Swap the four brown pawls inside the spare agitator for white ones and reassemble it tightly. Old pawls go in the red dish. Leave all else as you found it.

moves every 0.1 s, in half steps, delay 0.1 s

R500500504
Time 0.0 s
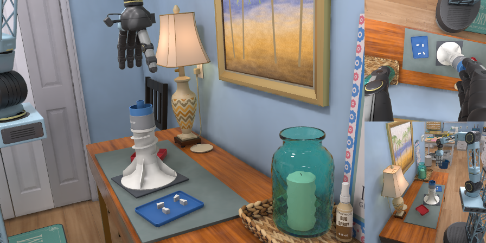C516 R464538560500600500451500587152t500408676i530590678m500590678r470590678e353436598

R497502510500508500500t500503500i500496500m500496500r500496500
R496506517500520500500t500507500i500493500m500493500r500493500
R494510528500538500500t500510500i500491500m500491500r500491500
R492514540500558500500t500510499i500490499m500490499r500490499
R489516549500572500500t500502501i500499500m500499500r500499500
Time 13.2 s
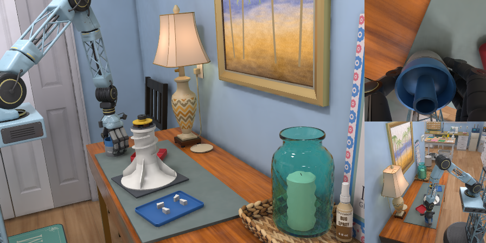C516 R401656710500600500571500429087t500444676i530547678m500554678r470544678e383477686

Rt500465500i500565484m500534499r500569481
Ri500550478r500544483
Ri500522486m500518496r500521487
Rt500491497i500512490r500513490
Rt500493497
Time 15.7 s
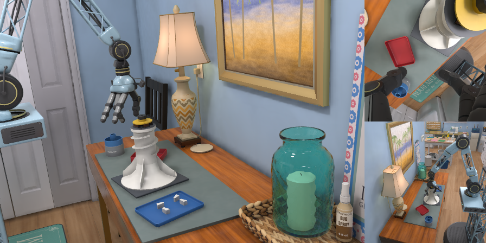C516 R434602651500600501450501413072t500446676i530624657m500541678r470625657e364441631

R558450400498564501500t500511500m500496500
R552454409497560499500t500512500
R544460425497552499500t500501500
R531472447497536499500t500508498i500498502m500485496r500498502
R520482469498522501500t500502500i500501500m500499500r500499500
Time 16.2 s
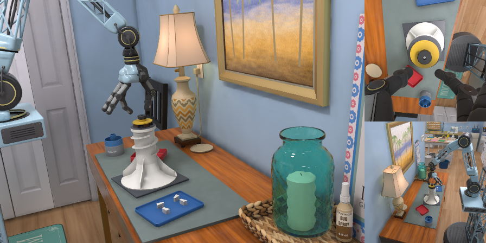C516 R449587623500600501409501459048t500460676i530624657m500532678r470625657e362439624

R508494488498510501500t500505500m500503501
R502500499t500503501r500502498
R499502503497500499500t500503500r500503497
Rr500503497
Rr500505496
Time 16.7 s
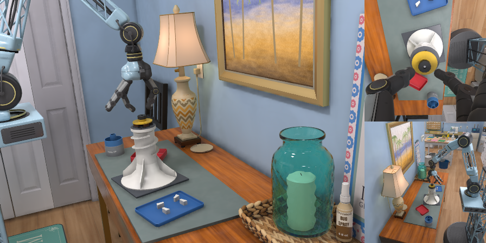C516 R452585618500600500405500469042t500465676i530625657m500531678r470621660e362439624

Rr500505496
R500508504
R500516504
R500530504
R500538504500498500500
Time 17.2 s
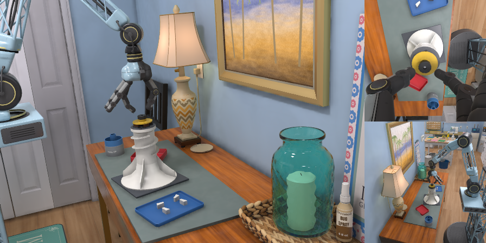C516 R452586619500600500405500469042t500466676i530625657m500531678r470624657e363439624

R500538504
R499530503t500502500m500498500
R497520503t500505500m500494500
R497512503t500508500
Rm500495500
